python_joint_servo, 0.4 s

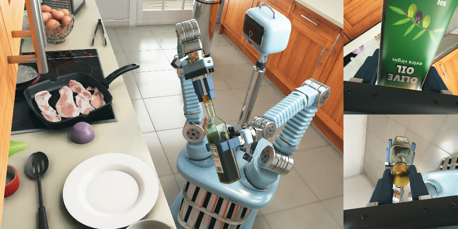R joints 76 -3 109 55 6 99 -137, 358 -96 1080, 32 57 -75, -8 -78 -62, 31. L joints 23 -26 53 130 -17 -16 -22, 429 -8 950, 86 -50 0, 38 66 65, 66. Torso joints 232. Camera 1199 140 1670, -72 -30 -62, -45 89 10
right.servo_j([1.330, -0.058, 1.898, 0.960, 0.109, 1.722, -2.385])
right.gripper.move(0.031)
left.servo_j([0.395, -0.458, 0.927, 2.276, -0.296, -0.276, -0.378])
left.gripper.move(0.066)
torso.move(0.232)

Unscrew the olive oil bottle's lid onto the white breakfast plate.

right.servo_j([1.348, -0.071, 1.893, 0.935, 0.130, 1.743, -2.395])
right.gripper.move(0.021)
left.servo_j([0.394, -0.458, 0.926, 2.275, -0.300, -0.275, -0.381])
left.gripper.move(0.056)
